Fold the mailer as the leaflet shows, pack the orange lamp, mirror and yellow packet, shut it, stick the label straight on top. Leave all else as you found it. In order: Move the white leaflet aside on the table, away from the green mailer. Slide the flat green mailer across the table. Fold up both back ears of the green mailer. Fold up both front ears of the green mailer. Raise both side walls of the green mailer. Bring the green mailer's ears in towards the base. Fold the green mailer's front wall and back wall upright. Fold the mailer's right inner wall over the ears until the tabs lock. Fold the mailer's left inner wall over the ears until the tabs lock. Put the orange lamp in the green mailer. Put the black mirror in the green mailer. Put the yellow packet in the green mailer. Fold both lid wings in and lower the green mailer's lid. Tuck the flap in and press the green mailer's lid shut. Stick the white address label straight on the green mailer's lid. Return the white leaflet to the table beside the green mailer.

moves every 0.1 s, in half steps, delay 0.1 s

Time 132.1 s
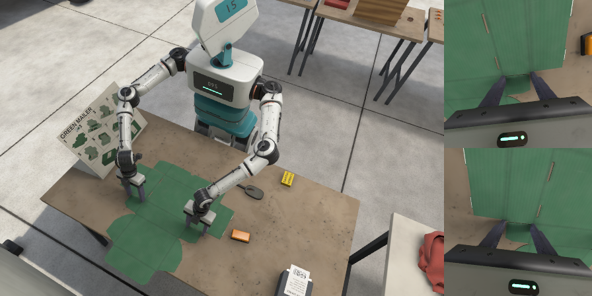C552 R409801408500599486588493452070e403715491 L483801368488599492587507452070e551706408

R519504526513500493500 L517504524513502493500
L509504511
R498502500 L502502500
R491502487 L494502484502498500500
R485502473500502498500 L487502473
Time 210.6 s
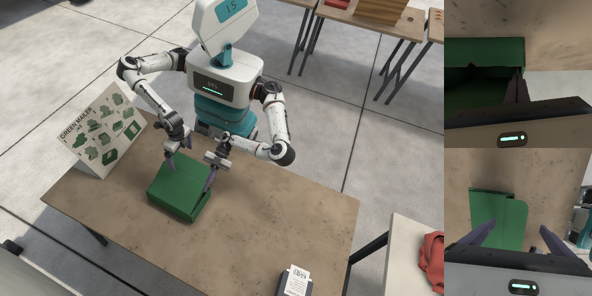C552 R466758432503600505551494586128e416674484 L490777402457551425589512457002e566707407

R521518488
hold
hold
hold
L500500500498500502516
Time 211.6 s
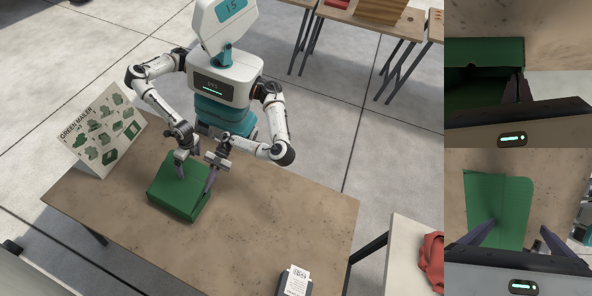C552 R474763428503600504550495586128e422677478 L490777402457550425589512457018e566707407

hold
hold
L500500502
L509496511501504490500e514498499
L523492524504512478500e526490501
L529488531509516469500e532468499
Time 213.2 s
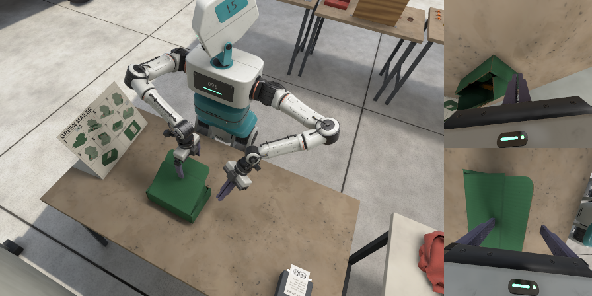C552 R474763428503600504550495586128e422677479 L507773391451582472549499413004e609691422

L493494454496542504500e500512498
L470502459492548505500e478528480
L444508460489556507500e458544466
L425512459487560509500e435556454
L409516457485564510500
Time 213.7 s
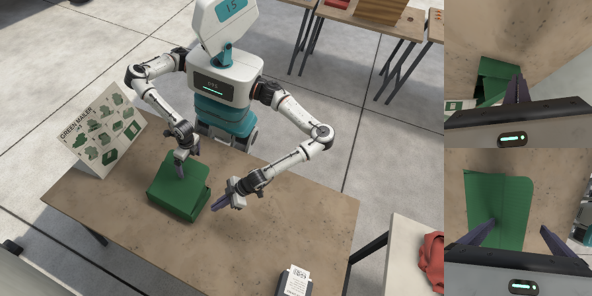C552 R474762428503600504550495586128e422677478 L499773378438578493506495400004e605696419

R500506500 L397518460483564510500
R500524500 L397520472487556509500
R500542502 L404524484491548507500
R500552500 L404528506500534502500
R498554496e505526489 L399534530510518495500e363524502
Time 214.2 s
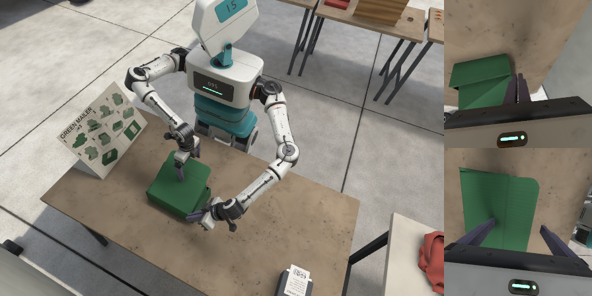C552 R474768428502600504550495586127e422679478 L472779371435573520456485412004e573711408

R493542493e505520491 L398540547515508490500e367518516
R491524487 L405538552517502488500
R493512491 L433530549511498491500
L466518542504498496500
R497502492 L490508523
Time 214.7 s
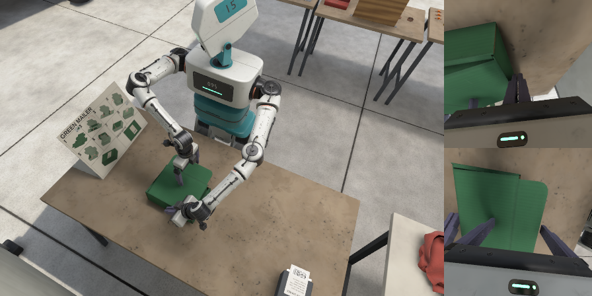C552 R472776426503600504550495586128e423684476 L448788386442574533450500413003e541718412

R492502483496500502500
R490506481487500507500
R488510481477500512500
R486510477471500515500
R483510474470502517500e514468503
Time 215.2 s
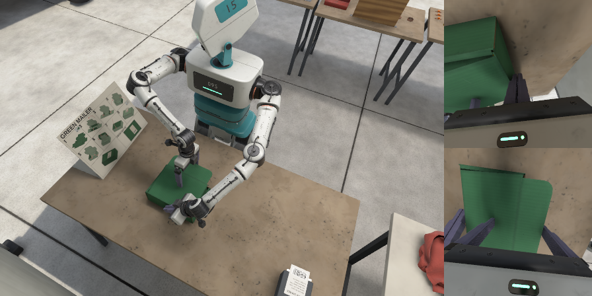C552 R471778424495600492549509587128e423682476 L448788386441574532451499413001e541718412

R483508470475502515500
R480504466481502510500
R473496456
R467488451
R467486449
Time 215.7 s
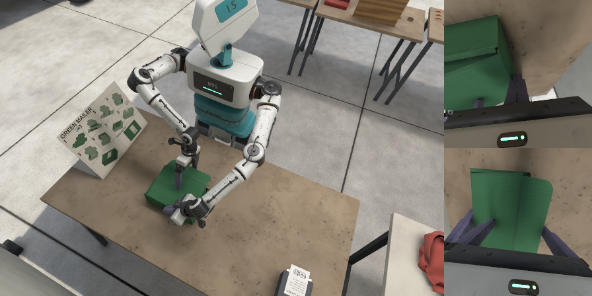C552 R468778418489597480548522585128e425679476 L448788384441575531452498412000e541718412

R469490455
R493490491502502498500
R513480525504502498500
R525472546510500495500e493476511
R529466551515500490500e493478511
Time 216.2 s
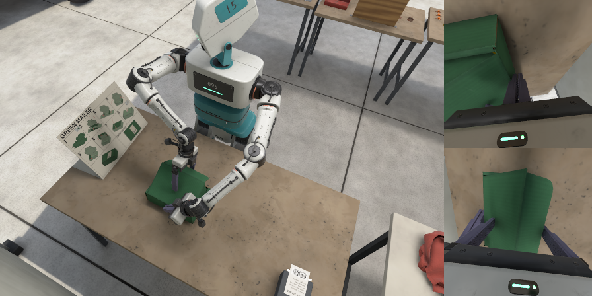C552 R468774419491598484549519585128e424677477 L448787386441574533451499413003e542718412

R522476538513500493500
hold
R502500504
hold
R500498500
R500466504506498497500
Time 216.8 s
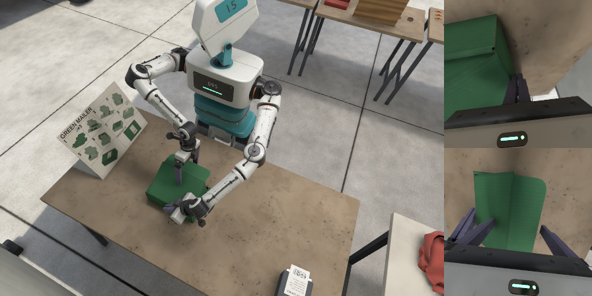C552 R471770423494599489550513586128e424676478 L448788387442574533450500413003e542718412

R496426504510496495500
R484436482508496495500
R473476452e507506493
R473506452
R483518470
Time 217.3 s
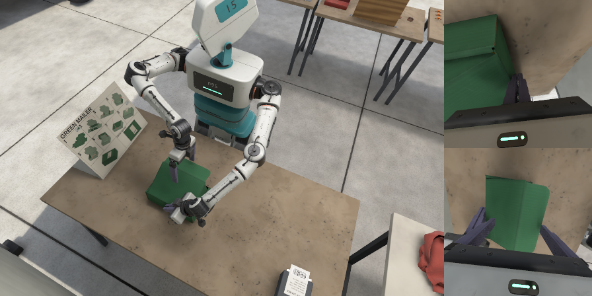C552 R467759418497600494548507588128e423674479 L448788387442574533450500413004e542718412

R490524481496500502500
R492528481492500503500
R490526479492500503500
R485526475492500505500
R483524472492500505500
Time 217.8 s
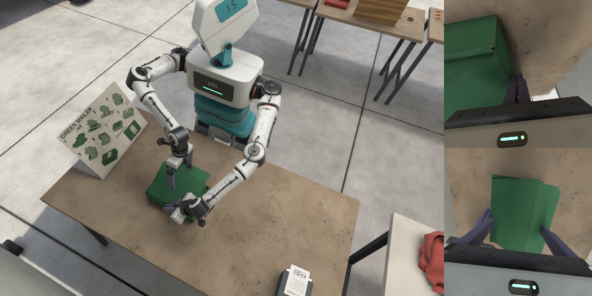C552 R464766412495599490548511587128e424679477 L448788387442574533450500413003e542718412

R483520468492500505500
R483516470492500503500
R487514475
R493518487
R497526494e504504498
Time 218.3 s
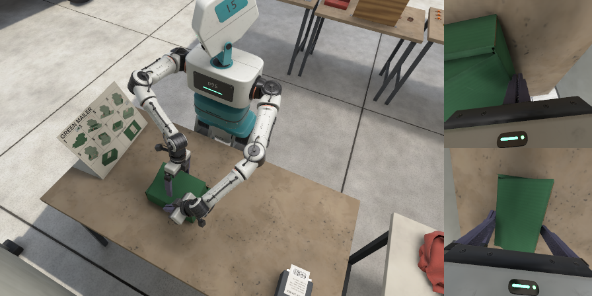C552 R461770407494599488547514587128e425682475 L448788386442574533451499413003e542718412

R500532500
R500530502
R508518515
R515500531
R530478553506502497500
